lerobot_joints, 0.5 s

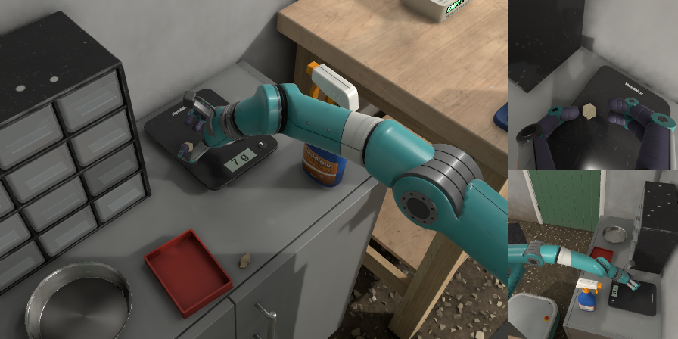R joints 86 69 37 19 33 28, 165 -710 52, 27 -71 -64, -82 -53 24, 33, tips 0 -24 108, 10 23 109, -10 23 109. Torso joints 452. Camera 533 -153 764, -44 -45 -77, -73 68 2
{"j1.pos": 85.5, "j2.pos": 69.2, "j3.pos": 36.7, "j4.pos": 19.3, "j5.pos": 32.6, "j6.pos": 28.0, "grip.pos": 32, "thumb_x.pos": 0.0, "thumb_y.pos": -24.5, "thumb_z.pos": 108.2, "index_x.pos": 9.7, "index_y.pos": 23.4, "index_z.pos": 109.2, "middle_x.pos": -9.7, "middle_y.pos": 23.4, "middle_z.pos": 109.2, "t1.pos": 451.9}

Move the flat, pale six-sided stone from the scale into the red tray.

{"j1.pos": 85.4, "j2.pos": 71.0, "j3.pos": 34.8, "j4.pos": 18.8, "j5.pos": 32.7, "j6.pos": 28.5, "grip.pos": 31, "thumb_x.pos": 0.0, "thumb_y.pos": -24.3, "thumb_z.pos": 108.1, "index_x.pos": 9.7, "index_y.pos": 23.2, "index_z.pos": 109.1, "middle_x.pos": -9.7, "middle_y.pos": 23.2, "middle_z.pos": 109.1, "t1.pos": 451.9}
